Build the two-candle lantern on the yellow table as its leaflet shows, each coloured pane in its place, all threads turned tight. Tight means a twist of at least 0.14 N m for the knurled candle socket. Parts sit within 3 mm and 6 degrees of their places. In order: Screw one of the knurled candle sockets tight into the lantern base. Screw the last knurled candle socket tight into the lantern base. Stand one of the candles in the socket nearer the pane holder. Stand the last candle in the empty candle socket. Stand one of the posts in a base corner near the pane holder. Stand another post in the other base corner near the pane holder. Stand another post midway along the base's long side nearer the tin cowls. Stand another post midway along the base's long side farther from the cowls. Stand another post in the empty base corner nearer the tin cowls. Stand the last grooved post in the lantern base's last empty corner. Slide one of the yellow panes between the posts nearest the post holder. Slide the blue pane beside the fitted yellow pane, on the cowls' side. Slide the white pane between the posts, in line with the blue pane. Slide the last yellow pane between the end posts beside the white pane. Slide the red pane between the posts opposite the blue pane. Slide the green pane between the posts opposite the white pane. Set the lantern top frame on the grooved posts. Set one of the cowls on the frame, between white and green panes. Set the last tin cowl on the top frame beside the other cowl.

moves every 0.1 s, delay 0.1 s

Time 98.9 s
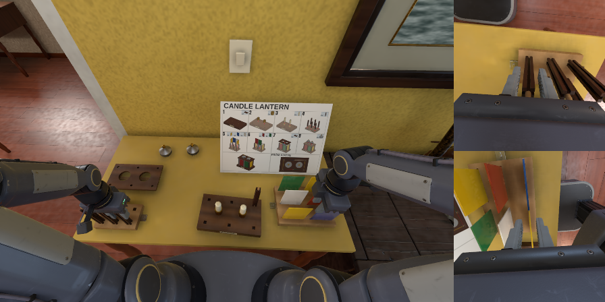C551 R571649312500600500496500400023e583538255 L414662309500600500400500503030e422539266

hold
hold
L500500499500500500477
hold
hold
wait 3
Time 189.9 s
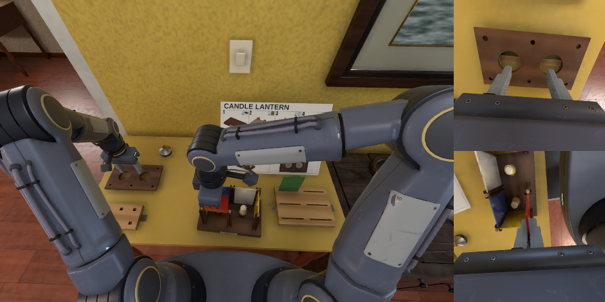C551 R493633308500600500489500401002e564545293 L406669357500600500400500504060e424554305

R501538499
R501542499
R501540498
R500533498
R501523499e491511513
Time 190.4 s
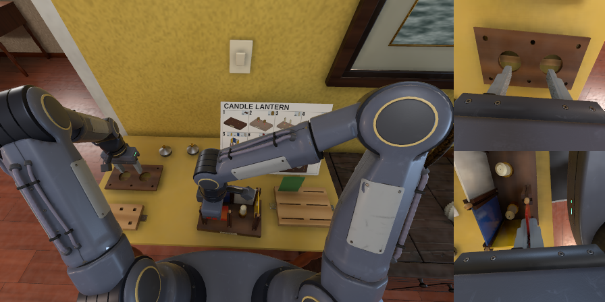C552 R493652308500600500489500401002e558549301 L406669356500600500400500504060e424554305

R501515499
R501512499
R501506499
hold
hold
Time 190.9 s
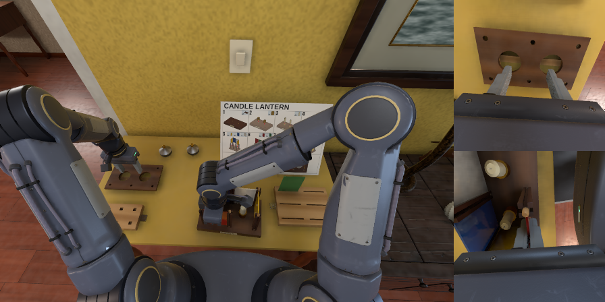C552 R493660308500600500489500401002e554553306 L406669356500600500400500504060e424554304

hold
R500500499500501500520
hold
hold
hold
hold
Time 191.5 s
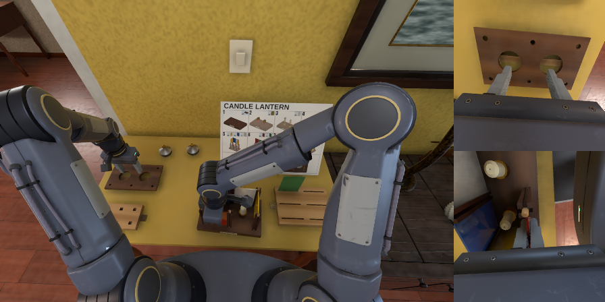C552 R493660308500600500488500401011e554553306 L406669356500600500400500503060e424554305

hold
hold
hold
R501491499
R501481500
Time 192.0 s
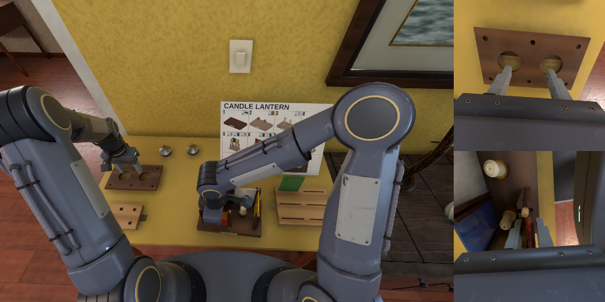C552 R493660308500600500488500401022e554553306 L406669356500600500400500504060e424554304

R502467501
R505459502
R513456510500499500500
R523461518
R535474527500499500500
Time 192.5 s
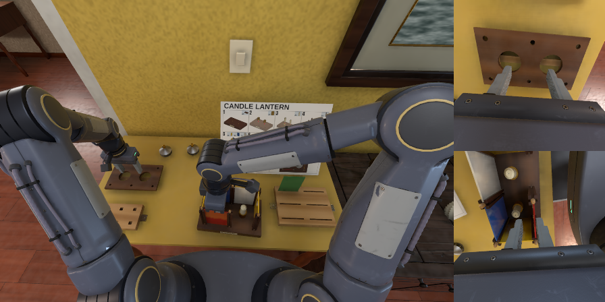C551 R496642311500600500489500401022e563547298 L406669356500600500400500503060e424554305

R544486532500498499500
R552494535500498499500
R555498532500498500500
R560500530500498500500
R560501526500498500500e526503485
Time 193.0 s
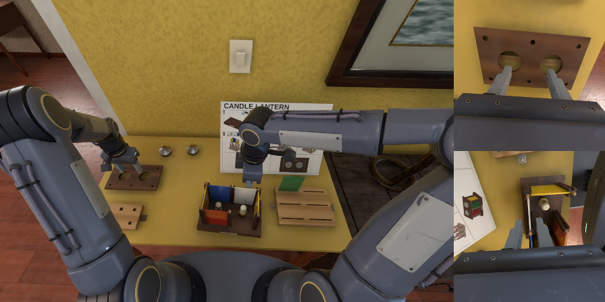C552 R521636328500600500492500400022e579546289 L406669356500600500400500504060e424554304

R562507523501498499500e524504487
R562516519501498499500
R557530514
R551542510500499500500
R540549506500499500500
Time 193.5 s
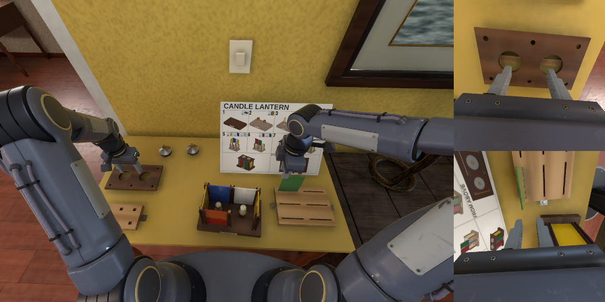C551 R551645339500600500495500400022e591548283 L406669356500600500400500504060e424554305

R528548503
R513537501
R504525500
R500512499
hold
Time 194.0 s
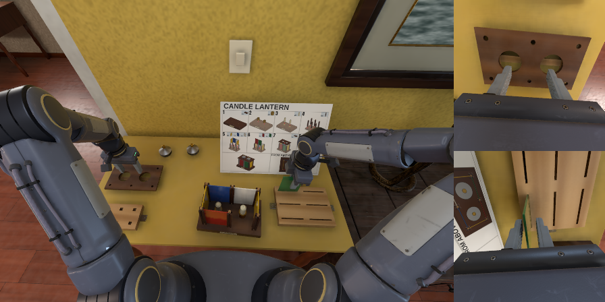C552 R561665341500600500496500400022e596556291 L406669356500600500400500504060e424554304

hold
hold
R500499499500499500500
hold
R500499499500500500478
hold
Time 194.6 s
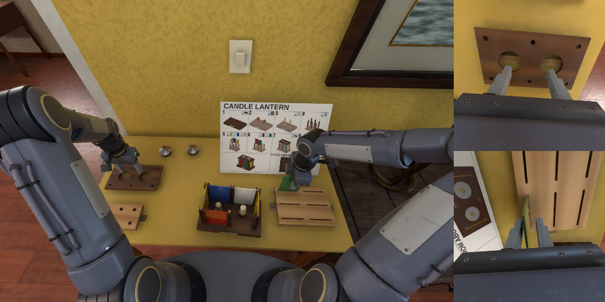C552 R561665340500600500497500400022e596556291 L406669356500600500400500503060e424554304

hold
hold
hold
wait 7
R499493499
R499484499
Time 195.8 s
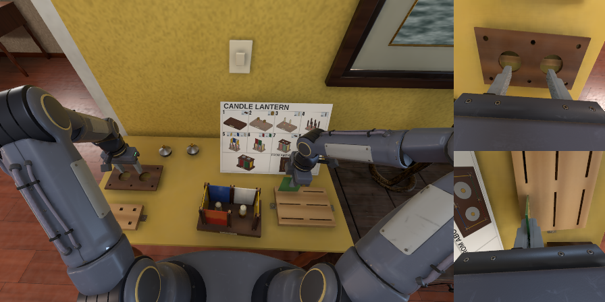C552 R561665340500600500497500400002e596556291 L406669356500600500400500504060e424554304

R499471499
R498461497
R491452493
R482449486500501500500
R472446479
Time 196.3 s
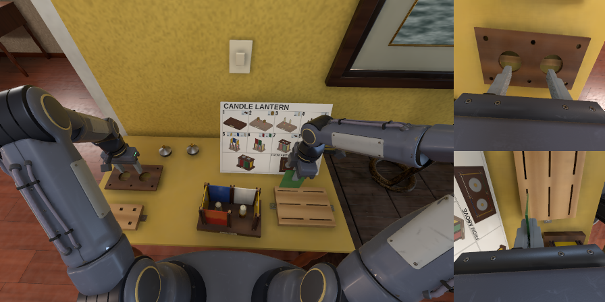C552 R560650339500600500496500400002e594550282 L406669356500600500400500504060e424554304

R465448473500502500500
R458451468
R455457466499502500500
R454468465499503500500
R454479465
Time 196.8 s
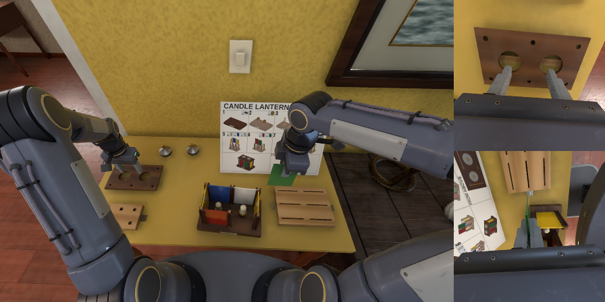C551 R541624326501600501493501400002e586540266 L406669357500600500400500503060e424554305

R455490465500502501500
R458496468500502501500
R465500473499502501500e496502517
R472501478e496503518
R483505487500501500500e496502513
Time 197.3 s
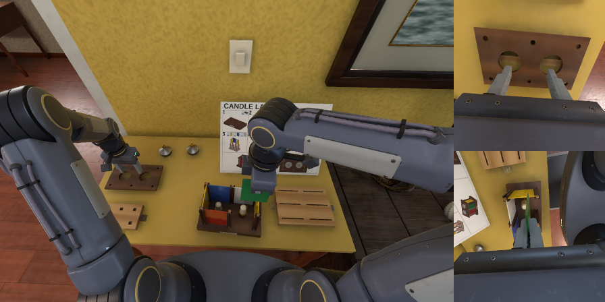C551 R519618309500600500490501401002e582539267 L406669357500600500400500503060e424554305

R491509492
R497513496
R500513499
R501508500
hold
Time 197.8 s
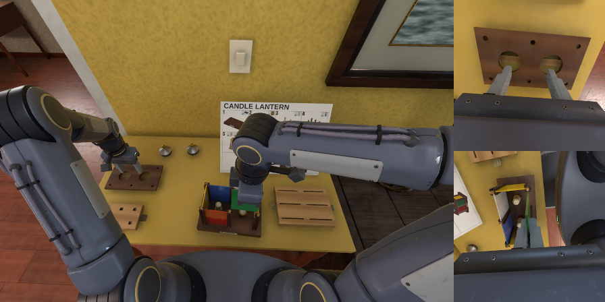C551 R514623306500600500489500401002e581540273 L406669357500600500400500504060e424554305

hold
hold
R500505499
R500510499
R501512499
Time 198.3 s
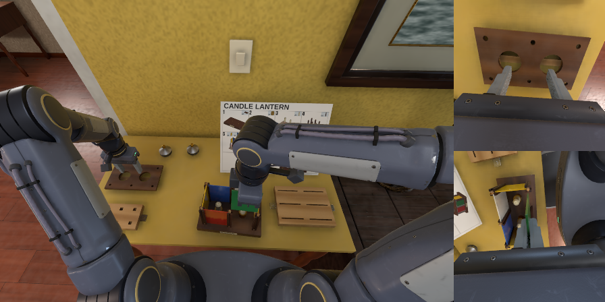C551 R514625306500600500489500401002e580540273 L406669357500600500400500504060e424554305

R501512499
R501511498
R500510499
R500505499
hold
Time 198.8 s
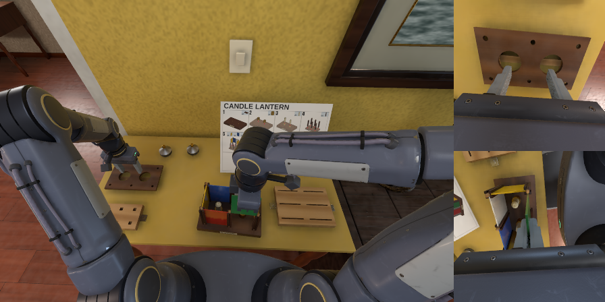C551 R514631306500600500489500401002e580541277 L406669357500600500400500504060e424554305

hold
R501507499
R501517499
R501530499
R500538499
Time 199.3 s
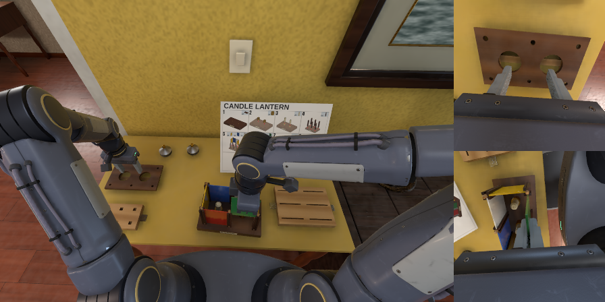C551 R514635306500600500489500401002e579542279 L406669357500600500400500503060e424554305

R500542499
R500541499
R501533499
R501522499
R501515499
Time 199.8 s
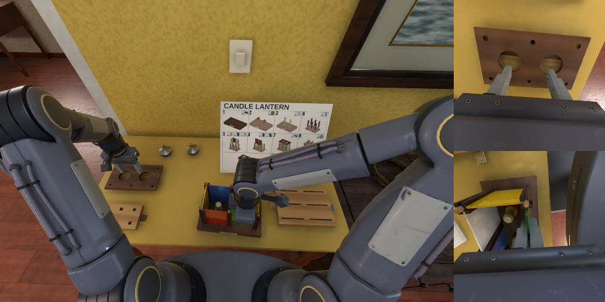C552 R514655306501600500489500401002e573547294 L406669356500600500400500503060e424554304

R501511498
R500506499
R500502499
hold
hold
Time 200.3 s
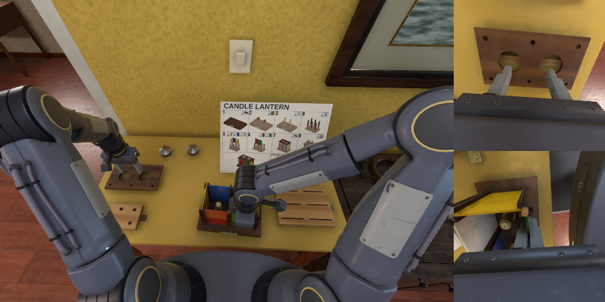C551 R514660306500600500489500401002e571548297 L406669357500600500400500504060e424554305

R500501499500500500520 L500505499
L499511499
L499519499
L499521500
L500520500
L500515499
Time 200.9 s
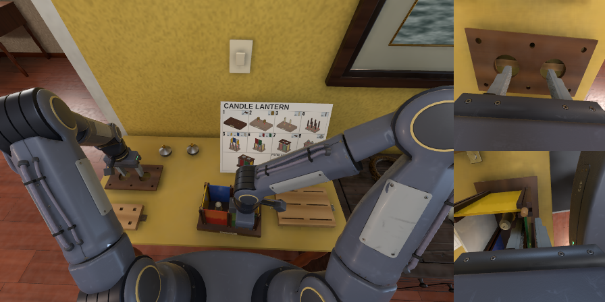C552 R514661305500600500489500401022e571549298 L405676357500600500400500503060e423558308

R501499499 L501507499
hold
hold
L500499499
hold
hold
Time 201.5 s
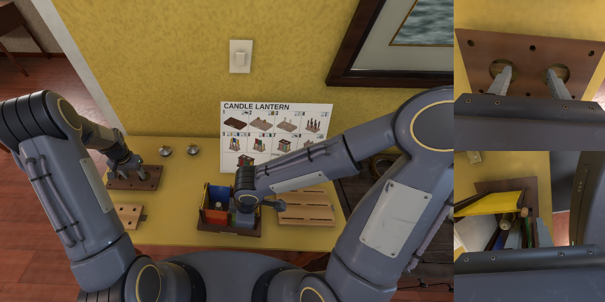C552 R514660305500600500489500401022e571549297 L405681357500600500400500504060e422560311

hold
hold
hold
L500499499
hold
hold
hold
L500499499500500500466
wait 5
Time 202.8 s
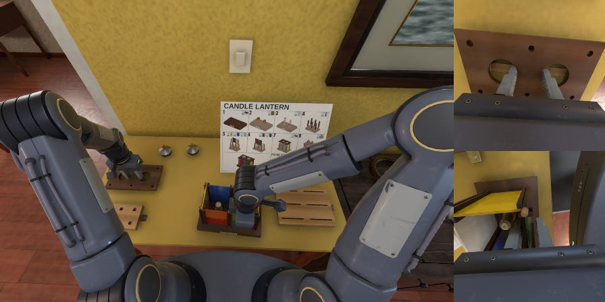C552 R514660305500600500489500401022e571549297 L405681357500600500400500504038e422561310

hold
hold
R501490500e507499496 L502492499
R501479500 L505484498
R506464500 L515471494
R513455500 L525461489
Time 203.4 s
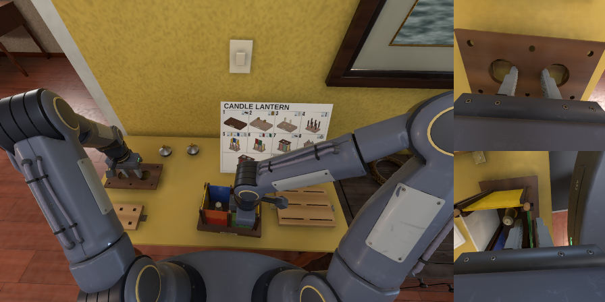C552 R514655306500600500489500401022e573548295 L406677356500600500400500503038e423559309

R528449503 L535452485
R542450506 L543448482499501500500
R555462508 L550447480
R563475509 L553449479500501500500
R567488509 L553455478500501500500
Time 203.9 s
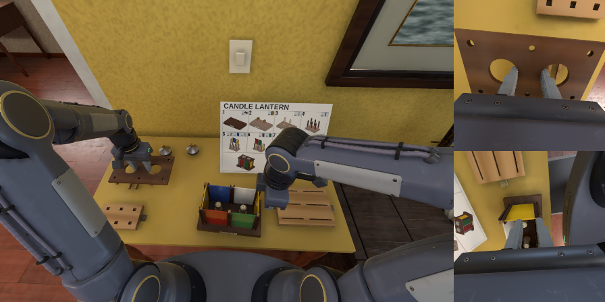C551 R534632309500600501489501401022e584539264 L427652348500600500400500504038e431543291

R565496510 L553463478499502500500
R562499510 L554474479
R555500508 L554485479500502499500
R541500505 L553494478
R528500503 L554497477500502499500
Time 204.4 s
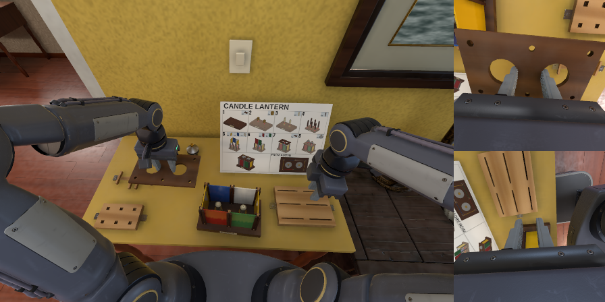C551 R564630314500600500489500401022e580537246 L454638338500600500400500507038e434537275

R514500502 L554499478
L554500478500501500500e520497502
R501500499 L553500478500501500500
L553499478
L550499479499501499500
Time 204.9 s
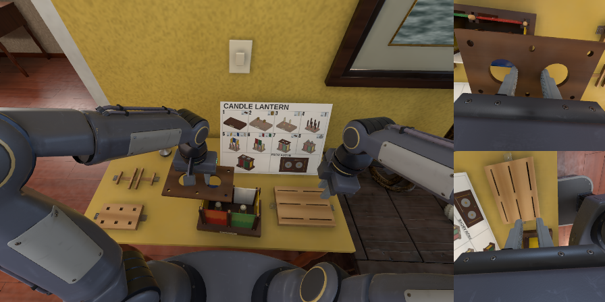C551 R569630315500600500489500401022e579537246 L483638327499600500400499509038e442535275

L546499481
L539499483500501499500
R499499499 L530499487
L518500492500501500500
L508502496
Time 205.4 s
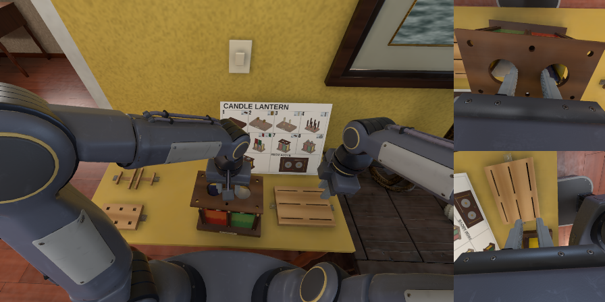C551 R569630315500600500489500401022e579537246 L503638319500600500401500511038e452535277

L503505498
L500508498
L499506499
L499502499
hold
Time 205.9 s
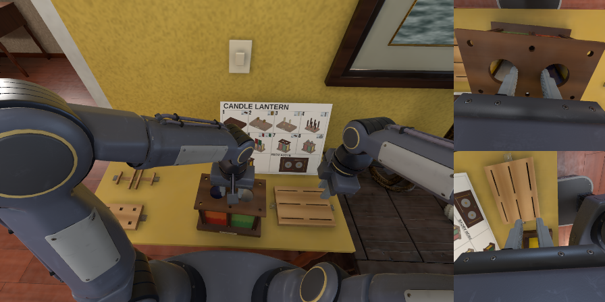C551 R569630315500600500489500401022e579537246 L504641318500600500401500511038e455536279

hold
hold
L499499499
R499499499 L498499499
R498499499
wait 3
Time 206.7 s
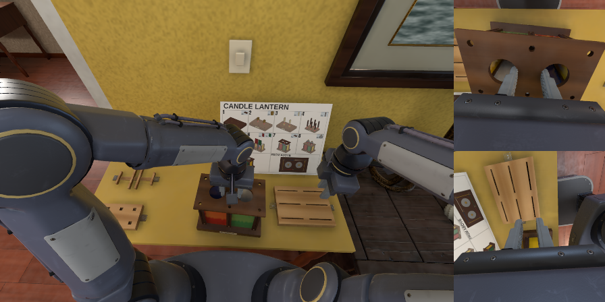C551 R569630315500600500489500401022e579537246 L504641318500600500401500511038e455536279

L499505498
L499511498
L499512498
L500510499
L500510499
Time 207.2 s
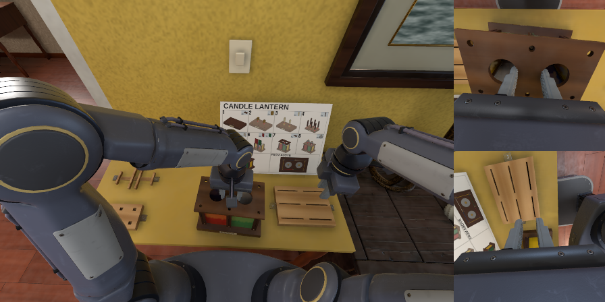C551 R569630315500600500489500401022e579537246 L504645318500600500401500511038e457536280

L499509499
L499505499
hold
hold
L499501499500500500512
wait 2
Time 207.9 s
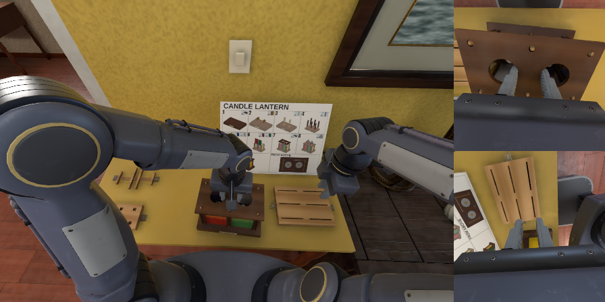C551 R569630315500600500489500401022e579537246 L504648318500600500401500511038e458537282

hold
hold
hold
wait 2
L499492499
L499484500500500500482
